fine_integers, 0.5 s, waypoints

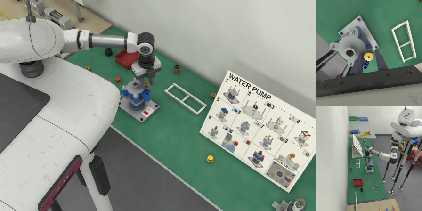R 648 -23 144, -1 1 -100, 84 -54 -1, 32. Base. Camera -206 -543 1250, 55 30 -78, 47 -88 -1
64798,-2251,14384,-27472,-14979,51,3198,0,0,0

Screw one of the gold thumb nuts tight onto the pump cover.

64820,-2224,14404,-14766,-27614,-131,3198,-11,-5,0
